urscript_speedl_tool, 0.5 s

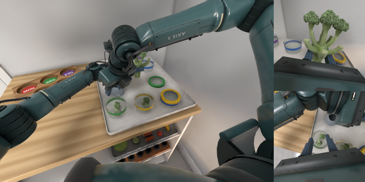R -87 295 325, -30 92 27, 68 1 73, 42. L 14 299 489, 93 10 37, 37 0 -93, 33. Base. Head -21 43. Camera 1264, 0 69 73, 100 0 0

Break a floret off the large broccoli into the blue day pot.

speedl(in_tool([0.097, 0.107, -0.140, 0.27, -0.21, -0.71]), a=5) # right
rq_move(159) # right
speedl(in_tool([0.000, 0.000, 0.000, 0.00, 0.00, 0.00]), a=5) # left
rq_move(210) # left
set_base([0.000, 0.000, 0.000])
set_head([0.00, 0.00])
